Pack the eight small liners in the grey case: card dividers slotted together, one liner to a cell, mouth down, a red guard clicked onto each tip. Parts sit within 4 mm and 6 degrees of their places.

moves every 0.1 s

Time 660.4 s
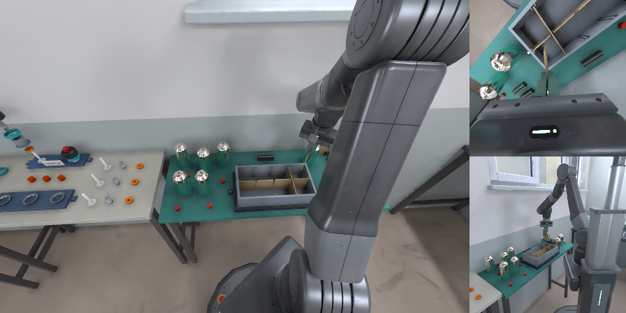C549 R564643372500600505412497548002e543517309

R466508480501482499500
R467511480501481499500
R467512480501481499500
R467511479501481499500
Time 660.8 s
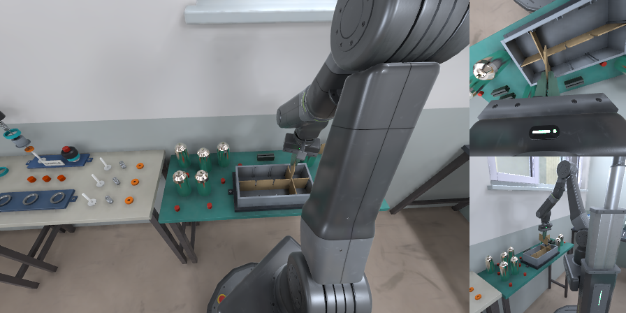C549 R549648363500600507402499521002e537515305

R467511480501482500500
R472510483501484500500
R479507486500487499500
R489503492500493500500
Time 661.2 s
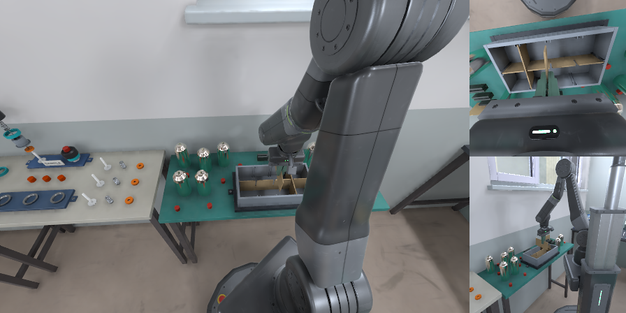C549 R537652356500600508400500496002e531515303

R497501497
hold
hold
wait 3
R501500500
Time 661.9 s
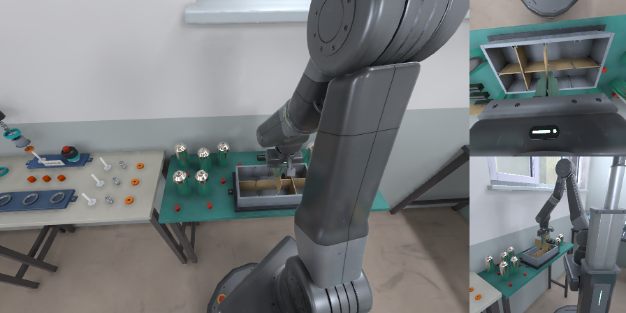C549 R536652355499600508400500494002e530515303

hold
hold
hold
R501506499
